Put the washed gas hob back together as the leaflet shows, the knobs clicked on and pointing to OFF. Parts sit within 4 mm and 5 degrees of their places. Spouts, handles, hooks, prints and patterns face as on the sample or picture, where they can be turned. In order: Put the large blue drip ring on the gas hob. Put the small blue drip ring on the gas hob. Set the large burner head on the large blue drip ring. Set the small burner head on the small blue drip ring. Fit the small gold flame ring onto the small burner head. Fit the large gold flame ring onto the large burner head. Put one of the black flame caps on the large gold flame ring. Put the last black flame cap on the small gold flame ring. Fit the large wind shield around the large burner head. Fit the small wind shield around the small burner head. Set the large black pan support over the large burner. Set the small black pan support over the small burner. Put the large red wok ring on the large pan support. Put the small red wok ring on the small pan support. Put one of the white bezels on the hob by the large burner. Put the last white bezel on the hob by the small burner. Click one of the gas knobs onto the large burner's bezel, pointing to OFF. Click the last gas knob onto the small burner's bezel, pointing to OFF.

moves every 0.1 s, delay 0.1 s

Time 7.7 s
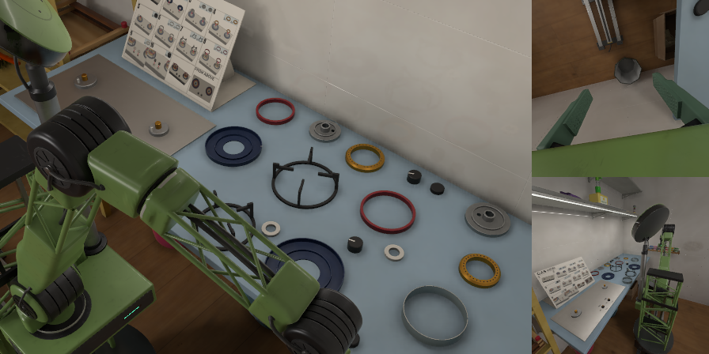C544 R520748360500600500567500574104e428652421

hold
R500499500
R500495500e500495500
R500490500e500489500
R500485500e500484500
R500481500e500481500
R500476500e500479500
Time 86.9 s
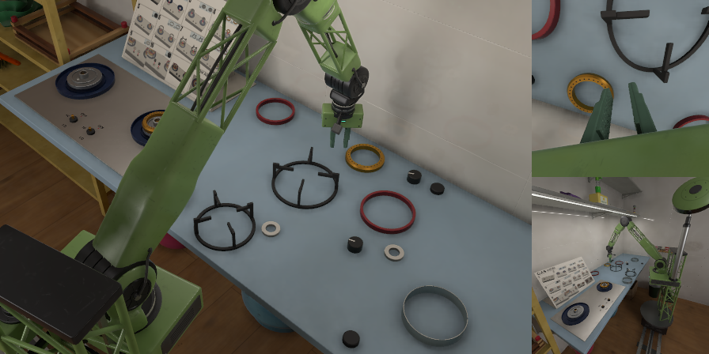C544 R553785571500600500400500503027e506628521

hold
hold
R504503504
R509508508
R516516515
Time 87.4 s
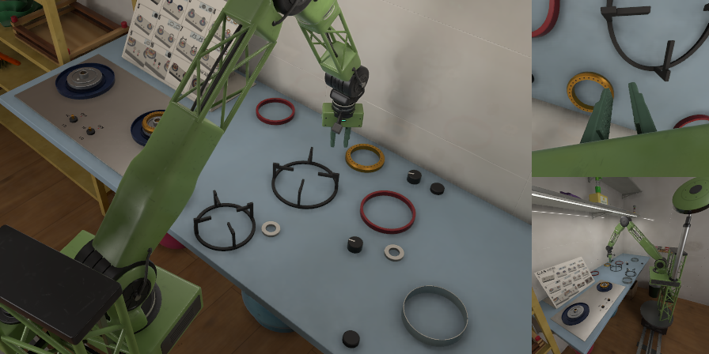C544 R554785572500600500400500503027e506629521

R520524519
R519531519
R514533513
R507526507500500500500
R502519502
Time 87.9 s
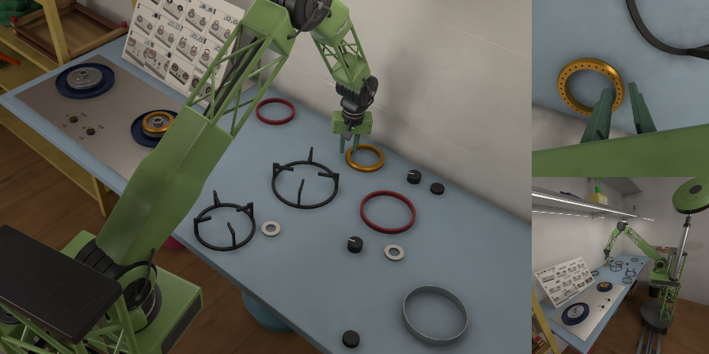C544 R563800580500600500400500503027e514643529

R500512500
R500509499500500500473
R500506499
R500502500
hold
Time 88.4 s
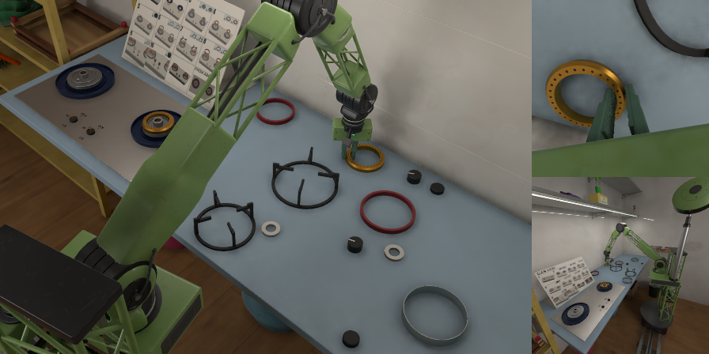C544 R563805580500600500400500503015e517647532

hold
hold
hold
R500493501
R500485501
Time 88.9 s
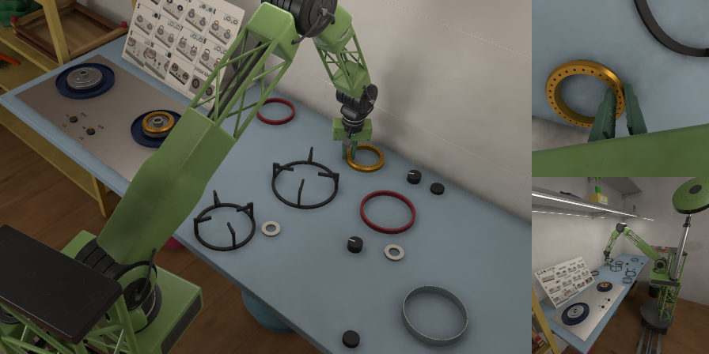C544 R563805580500600500400500503015e517648532

R500472500
R498462500500501499500
R489457500500507499500
R477460500500515499500
R464473501500523499500
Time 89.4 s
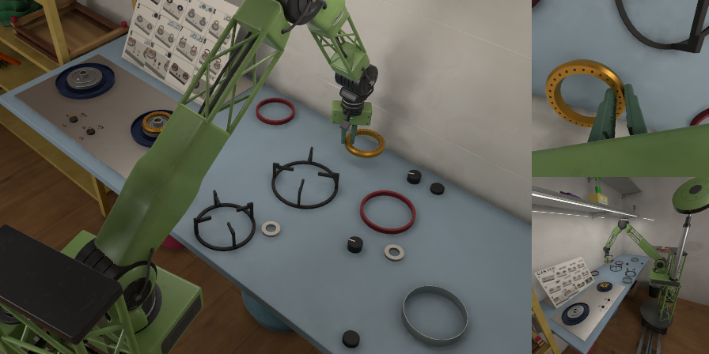C544 R560788580500600500401500511015e511637527

R454487501500529500500
R450497502500532500500
R450499501500533500500
R450499501500533500500
R451499501500531500500
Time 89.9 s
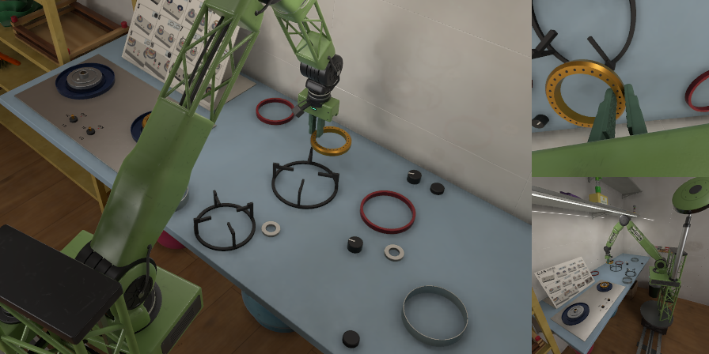C544 R534783581500600500423500563015e495626527

R458500501500527500500
R466499500499522500500
R477499500499515500500
R486499501500509500500
R494499500
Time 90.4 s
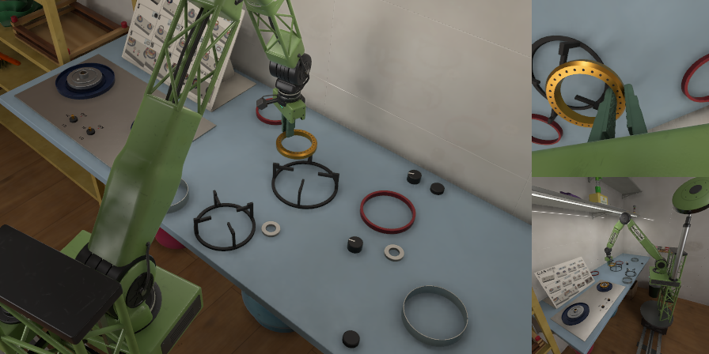C544 R516783581500600500455500589015e483622529

hold
hold
R501499500499500499500
hold
R500499500499500500500 B500502502
B501508506
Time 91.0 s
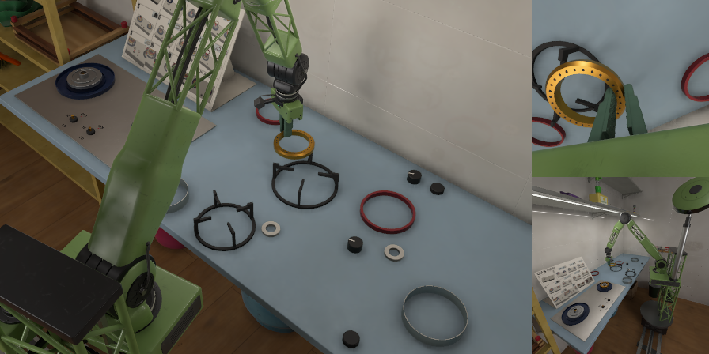C544 R515783581500600500457500590015e482621530

B504517513
B507526519
B508534526
B510541531
B514547536
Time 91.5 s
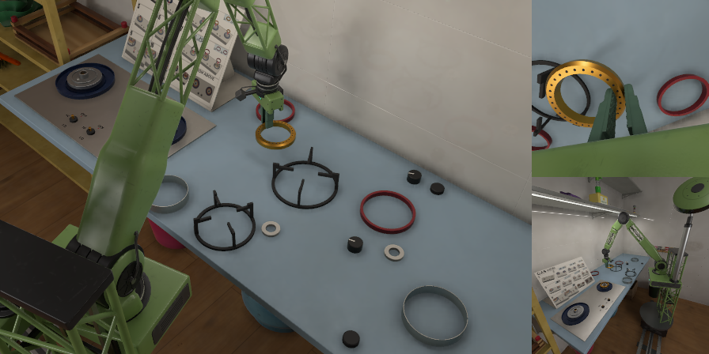C544 R498783594500600500452500587015e468622541

R500500500 B517553541
B519557545
B523560547
B527562548
B529563550
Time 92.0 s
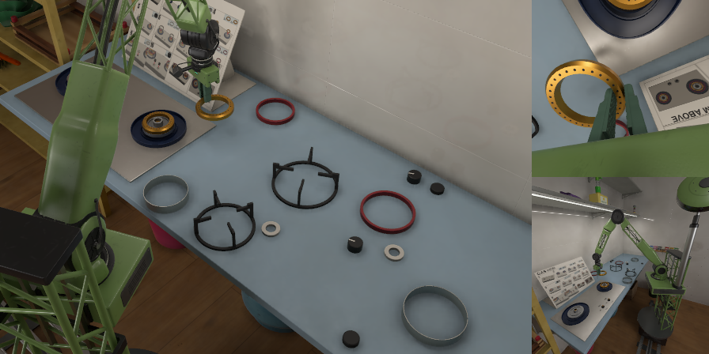C544 R447783627500600500438500579015e426622570

B531562550
B533558549
B534555547
B533551545
B533545541
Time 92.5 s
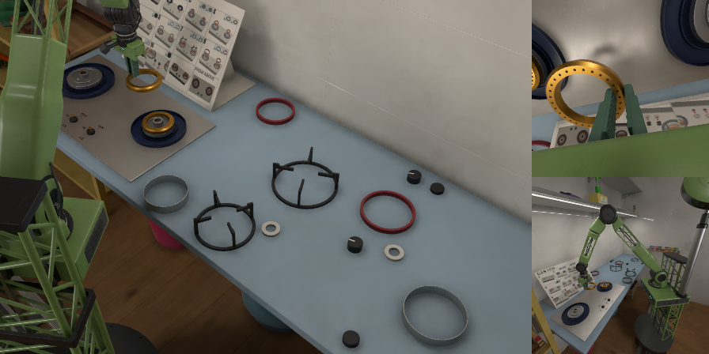C544 R384783661500600500425500566015e375622601

B531538536
B526533531
B522527526
B518519520
B513513513
